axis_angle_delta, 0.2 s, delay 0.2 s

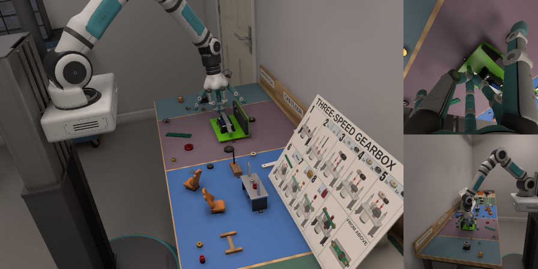R 548 196 61, 5 -18 -98, -24 -96 17, 1, tips 0 -7 145, 102 -33 138, 6 7 146, -7 6 146, -104 -34 136. Base. Camera 313 -1048 709, 10 85 -52, 98 -18 -11

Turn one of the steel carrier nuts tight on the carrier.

position: 0.2 -0.1 0.3; rotation: -0.07 0.16 0.99 7.3; gripper: 1.0; thumb: 0.0 -0.7 0.1; index: 0.8 -0.3 -0.7; middle: 0.2 0.4 0.0; ring: -0.1 0.5 0.1; little: -0.8 -0.3 -0.7
base: 0.0 0.0 0.0
